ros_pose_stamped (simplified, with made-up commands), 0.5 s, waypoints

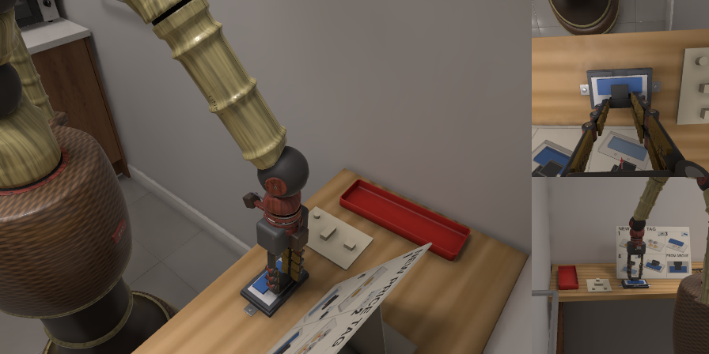R 606 -108 52, 0 0 -100, 56 83 0, 41. Camera 648 -595 729, -11 76 -64, 99 13 -2
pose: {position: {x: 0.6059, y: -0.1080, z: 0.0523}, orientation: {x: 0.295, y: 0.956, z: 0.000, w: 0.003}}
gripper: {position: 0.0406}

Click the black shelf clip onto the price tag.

pose: {position: {x: 0.6043, y: -0.1069, z: 0.0357}, orientation: {x: 0.295, y: 0.956, z: 0.000, w: 0.003}}
gripper: {position: 0.0288}
